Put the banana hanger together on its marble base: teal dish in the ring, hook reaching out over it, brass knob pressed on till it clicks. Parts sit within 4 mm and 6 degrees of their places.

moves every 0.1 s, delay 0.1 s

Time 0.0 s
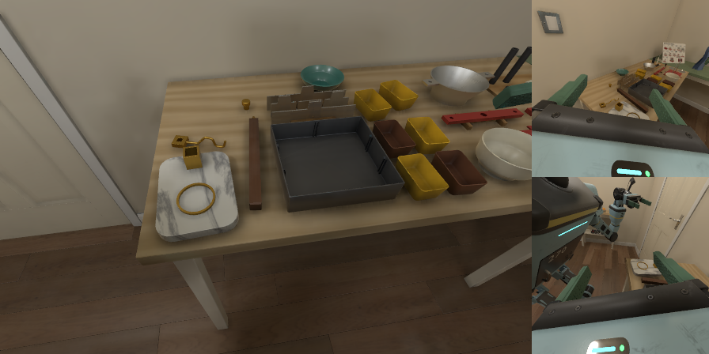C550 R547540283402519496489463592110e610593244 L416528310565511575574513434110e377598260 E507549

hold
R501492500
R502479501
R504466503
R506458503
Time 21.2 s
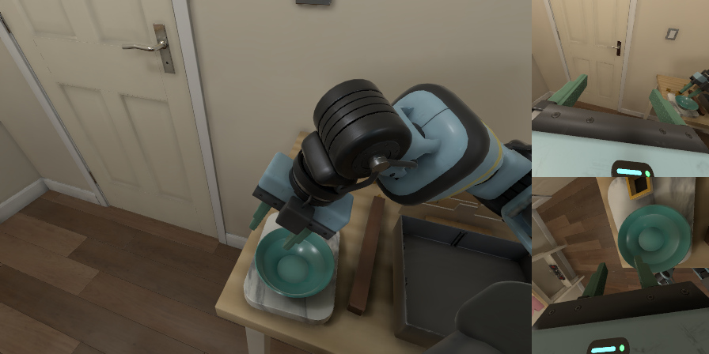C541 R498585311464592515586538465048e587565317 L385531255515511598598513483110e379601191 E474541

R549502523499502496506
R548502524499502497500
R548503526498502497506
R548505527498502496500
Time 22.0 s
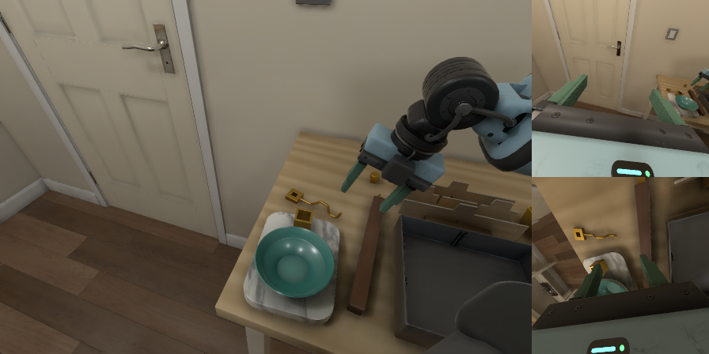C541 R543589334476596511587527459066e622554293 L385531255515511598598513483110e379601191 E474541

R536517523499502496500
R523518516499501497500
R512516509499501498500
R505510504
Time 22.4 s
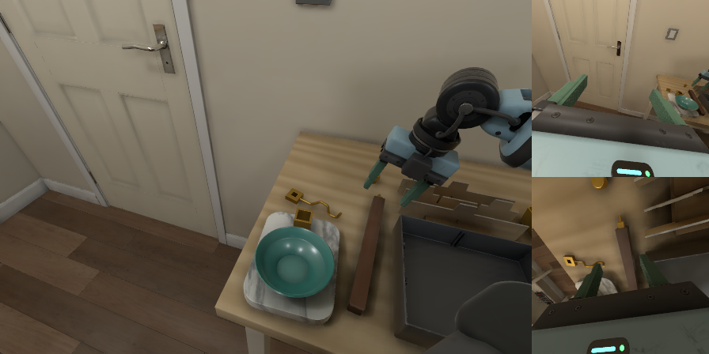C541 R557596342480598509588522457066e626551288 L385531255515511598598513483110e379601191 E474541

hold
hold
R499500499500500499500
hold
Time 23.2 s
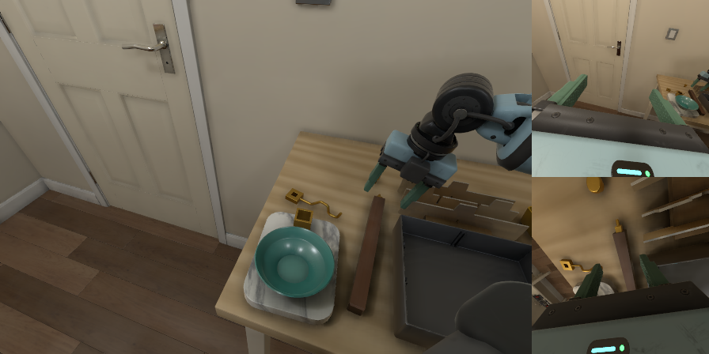C541 R557598342482598509588520457066e626551288 L386531255515511598598513483110e379601191 E474541

R500526501
R498525502501500500496
R497521501
R497515501
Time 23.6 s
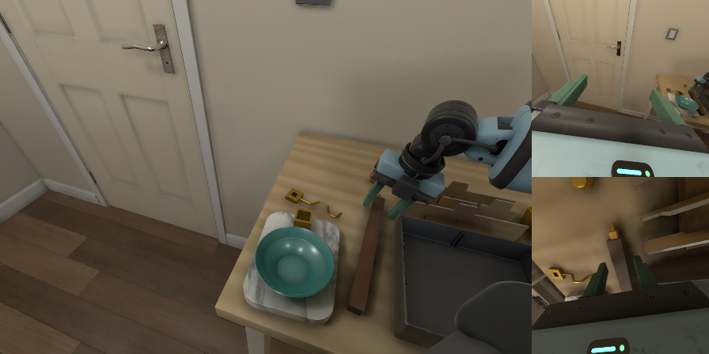C541 R557610343481598509588521457046e626553288 L386531255515511598598513483110e379601191 E474541

R498508501
hold
hold
R500501500500500500460
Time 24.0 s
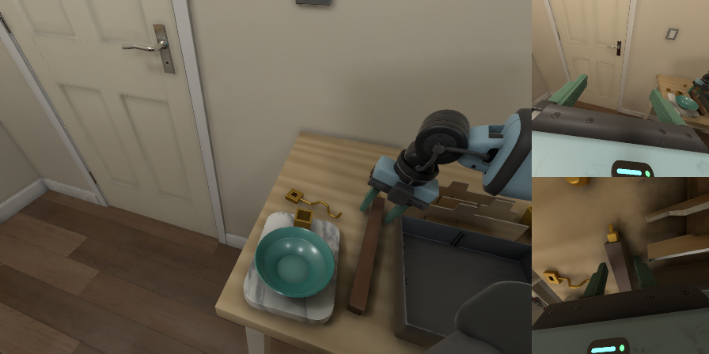C541 R556613343481598510588521457046e625554288 L386531255515511598598513483110e379601191 E474541

R500501500500500500460
R500500500500500500464
hold
hold
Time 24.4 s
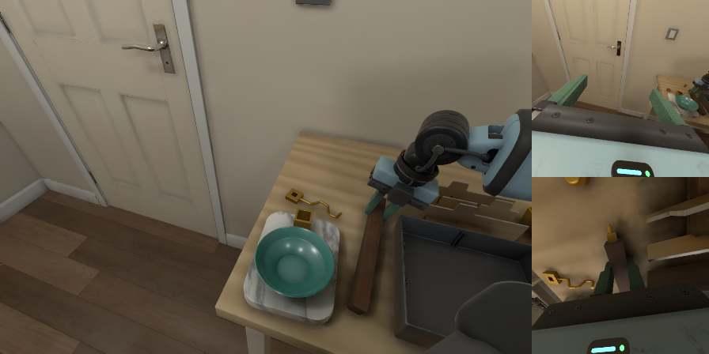C541 R556613343481598510588521457023e625555288 L386531255515511598598513483110e379601191 E474541

hold
R500484500501496503500
R500469501503492505500
R502461502505489507500
R502459502506487509500
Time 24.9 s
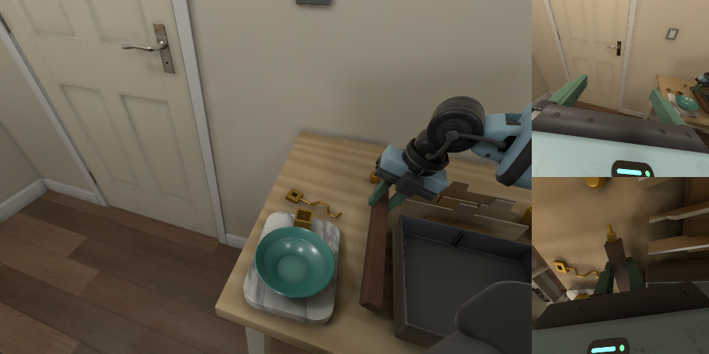C541 R556604343476596511590527465023e627552286 L386531255515511598598513483110e379601191 E474541

R502460503507487509500
R501465503508487509500
R500468502508487509500
R499469501509488509500e507491488
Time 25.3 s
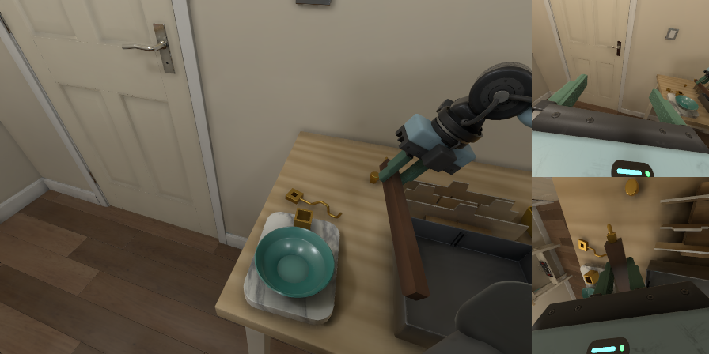C541 R557587345460590516590542488023e631544280 L386531255515511598598513483110e379601191 E474541

R498471500509488509500
R497472500510488509500
R495474500510488508500
R493475499510489508500
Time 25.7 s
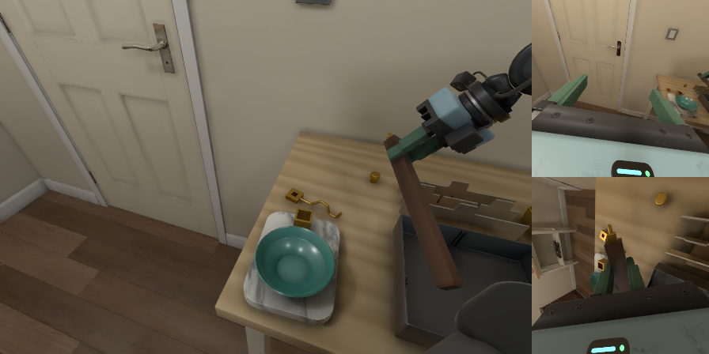C541 R556575345446582520584553512023e633540274 L386531255515511598598513483110e379601191 E474541

R492476498511489508500
R491476498512489508500
R490477497512490508500
R488477497512490508500
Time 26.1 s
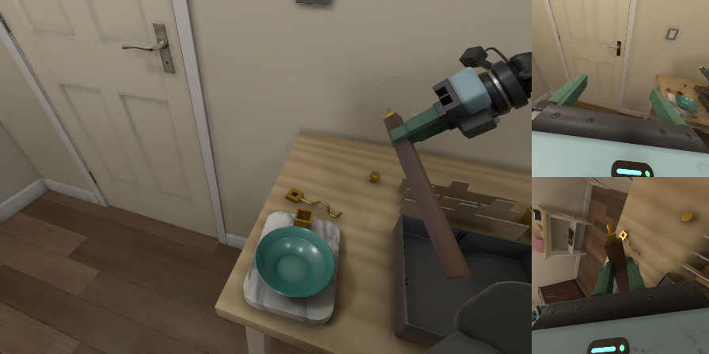C541 R552564344433570523573558535023e635538271 L386531255515511598598513483110e379601191 E474541

R487478496512491507500
R486479495513491507500
R485480495513492508500
R483481495513492508500
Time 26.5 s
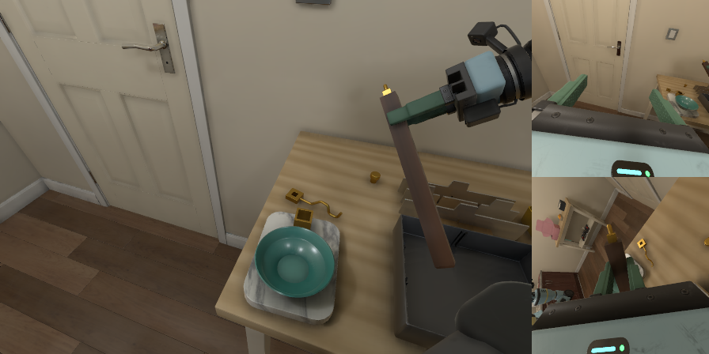C541 R546554342422558526560556557023e635538269 L386531255515511598598513483110e379601191 E474541

R482481494514492507500
R481481493515493507500
R480482493515494507500
R479483493515494507500
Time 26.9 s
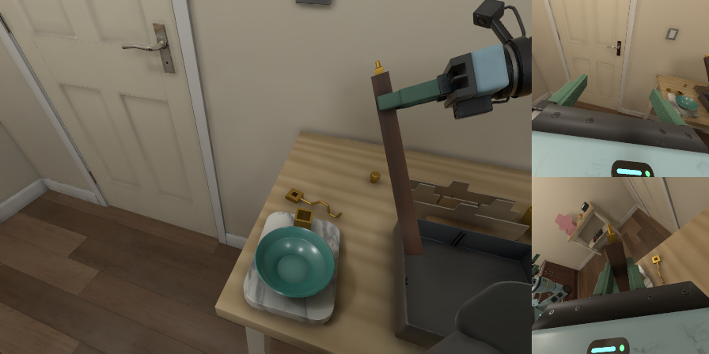C541 R537546340414543528547547575023e635538268 L386531255515511598598513483110e379601191 E474541

R477484492515494507500
R477485491515495507500
R477486491515496507500
R477488492515496507500
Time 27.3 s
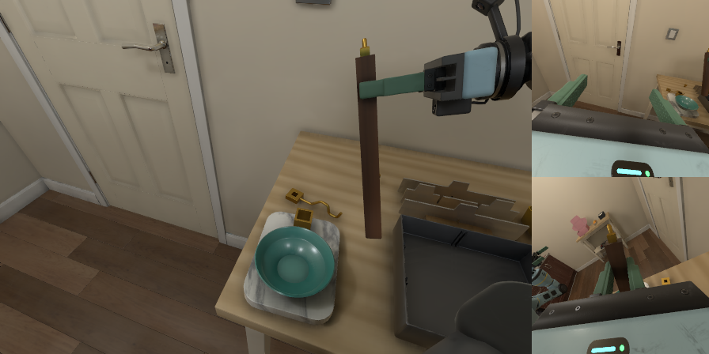C541 R527539337408527529537532587023e635540271 L386531255515511598598513483110e379601191 E474541

R477490492516497507500
R478493492516498507500
R480496492515498507500
R484499494513498506500
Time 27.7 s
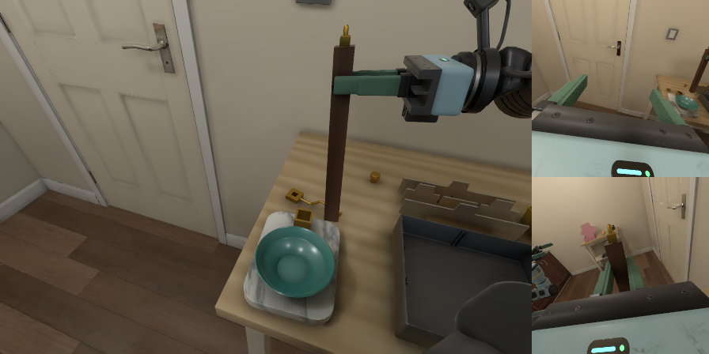C541 R517535333405510529530512595023e633542275 L386531255515511598598513483110e379601191 E474541

R490502496510499504500
R496504499507500503500
R499503499
hold
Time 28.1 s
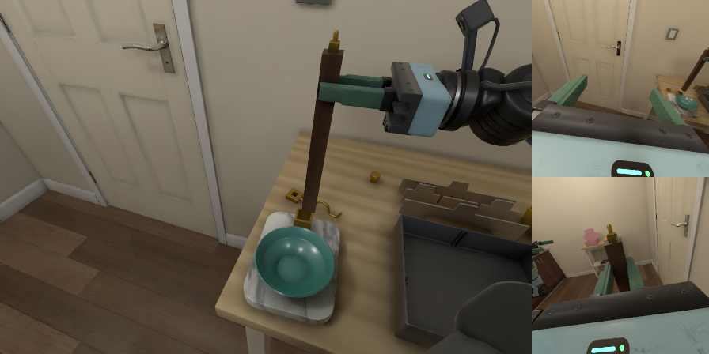C541 R513536332404500529529501596023e632544277 L386531255515511598598513483110e379601191 E474541

R500501500
hold
hold
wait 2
R497504502
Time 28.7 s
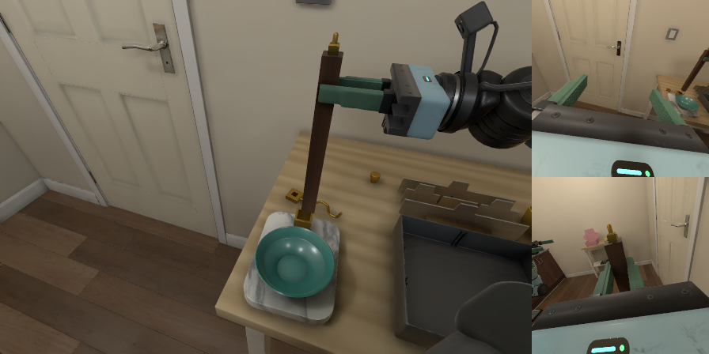C541 R513537332404500529529501596023e632544277 L386531255515511598598513483110e379601191 E474541

R495509504501501500500
R496511503
R499510501
hold
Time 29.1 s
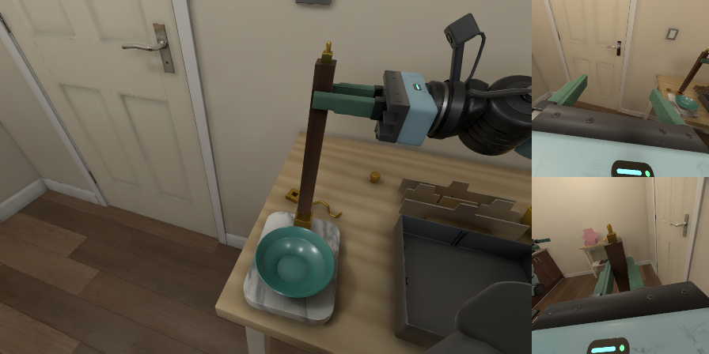C541 R512539333404500529529500596023e631545279 L386531255515511598598513483110e379601191 E474541

hold
hold
R500500500
hold
R500500500
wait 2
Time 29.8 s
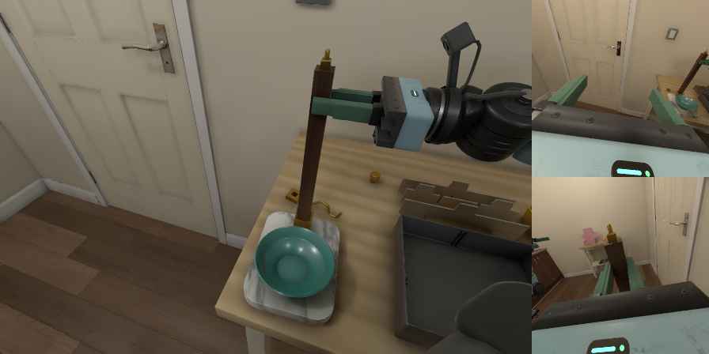C541 R512541333404500529529500596023e631545279 L386531255515511598598513483110e379601191 E474541

hold
R500500500499500500500
R500501500
R500503500
R500505500
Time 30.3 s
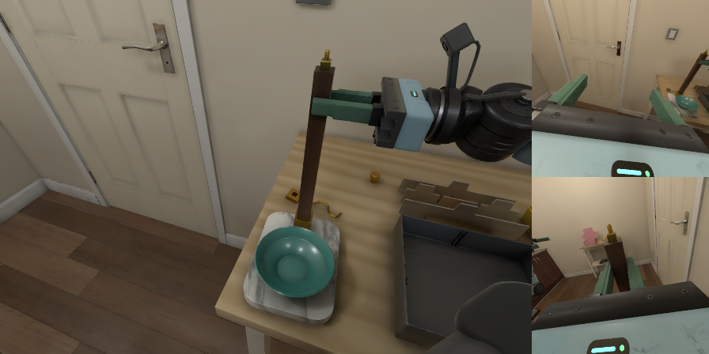C541 R512541333404500529529501596023e631545279 L386531255515511598598513483110e379601191 E474541

R500505500
R500506500
R500505500
R500505499
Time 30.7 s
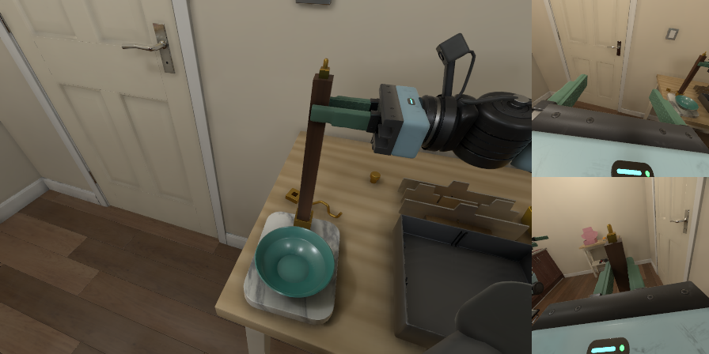C541 R512544333404500529529501596023e632545279 L386531255515511598598513483110e379601191 E474541

R500506499
R500505500
R500505500
R500505500
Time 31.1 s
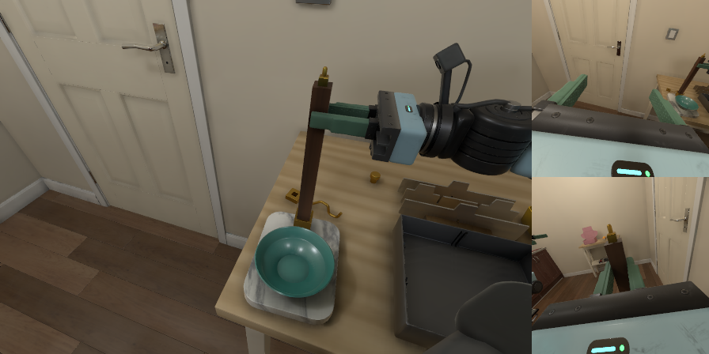C541 R512546333404500529529501596023e632546279 L386531255515511598598513483110e379601191 E474541

R500506500
R500505500
R500505500
R500505500
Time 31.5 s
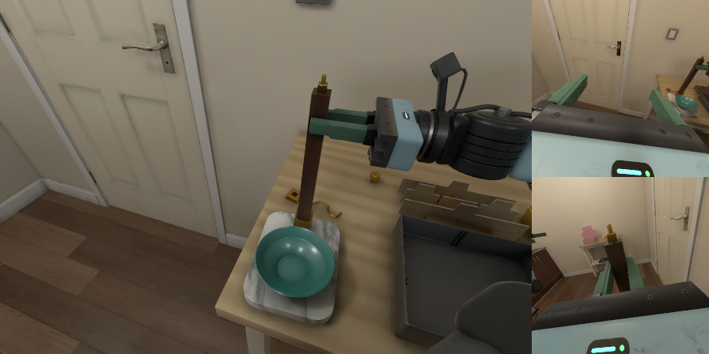C541 R512549333404500529529501596023e632546279 L386531255515511598598513483110e379601191 E474541

R500505500
R500505500
R500506500500500499500
R500505500
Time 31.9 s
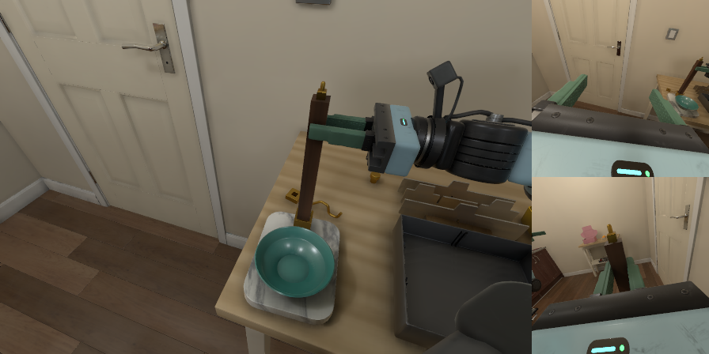C541 R512551333404500529529501596023e632547279 L386531255515511598598513483110e379601191 E474541

R500504500
hold
hold
R500500500500500500500
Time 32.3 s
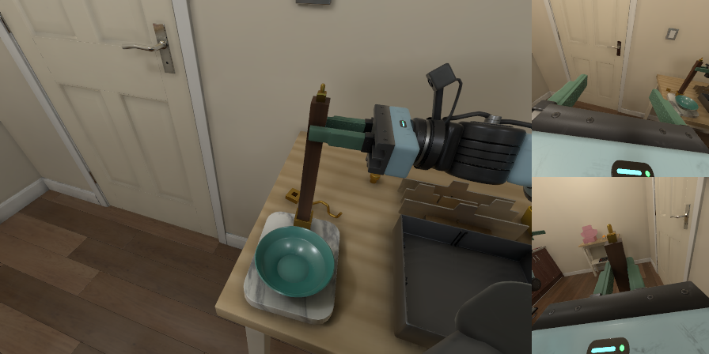C541 R512551333404500529529500596023e632547279 L386531255515511598598513483110e379601191 E474541

hold
hold
hold
R500500500500500500519
hold
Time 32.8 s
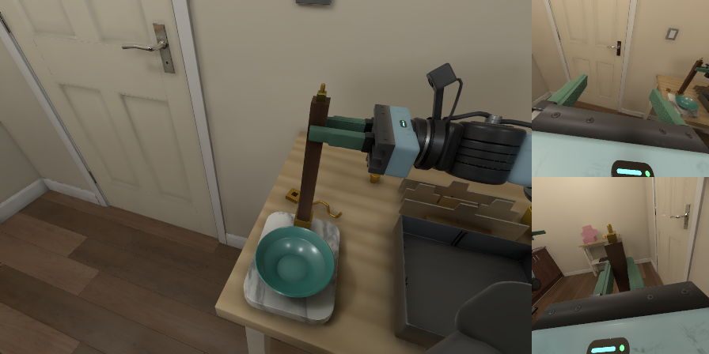C541 R512551333404500529529500596023e632547279 L386531255515511598598513483110e379601191 E474541

hold
hold
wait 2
R514501496499500500503
R529501492500500499506
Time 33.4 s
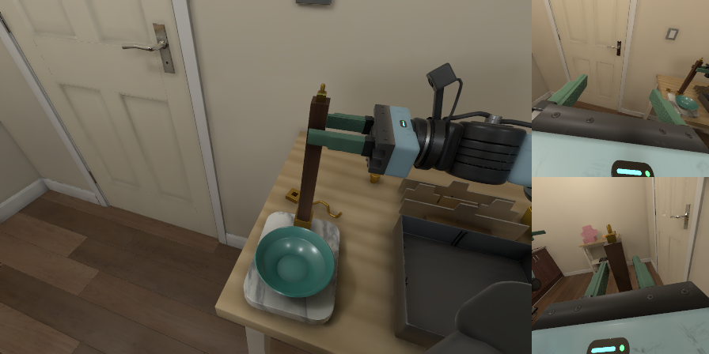C541 R512551333404500529529500596042e632547279 L386531255515511598598513483110e379601191 E474541

R537499490501499498500
R536500491501497495503
R525505498502494491500
R512511506504491488503
